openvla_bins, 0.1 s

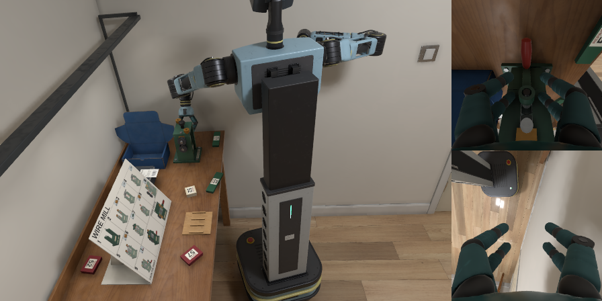R 383 -350 1693, 8 80 59, -22 -56 80, 55, tips 18 -35 131, 19 36 131, -19 35 131, -19 -36 131. L -211 -112 1853, 5 98 20, 100 -4 -9, 40, tips 19 28 131, 19 -28 131, -19 -27 131, -19 28 131. Base. Camera 1897, -8 -80 -59

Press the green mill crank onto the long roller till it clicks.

128 128 128 128 128 128 127 128 128 128 128 128 128 128 128 128 128 128 128 128 125 133 128 128 128 92 128 128 128 128 128 128 128 128 128 128 128 128 128 128 128
